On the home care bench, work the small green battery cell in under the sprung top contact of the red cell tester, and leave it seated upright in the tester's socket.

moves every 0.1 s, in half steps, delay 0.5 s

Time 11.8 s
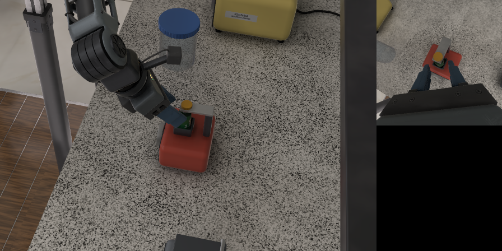C550 R502691419553581523541500409045e442623489

hold
hold
hold
hold
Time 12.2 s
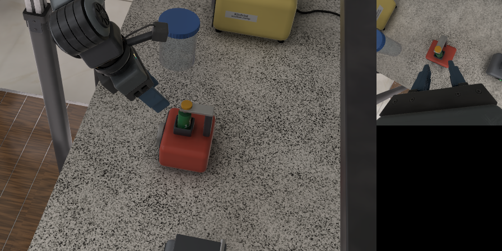C550 R495678416548585521540500409045e442623490

hold
hold
hold
hold
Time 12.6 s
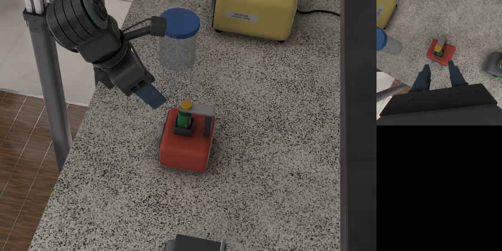C550 R495677416547586521541500409045e442624490

hold
hold
hold
hold
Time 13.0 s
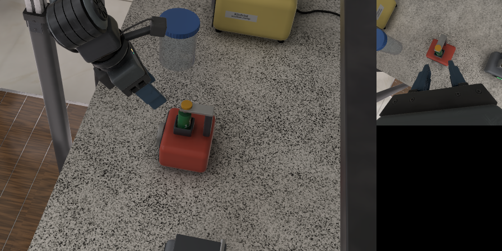C550 R495677416547586521541500409045e442624490

hold
hold
hold
hold
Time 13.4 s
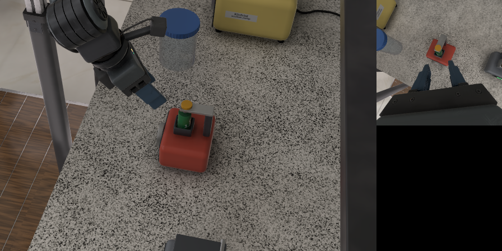C550 R495677416547586521541500409045e442624490

done
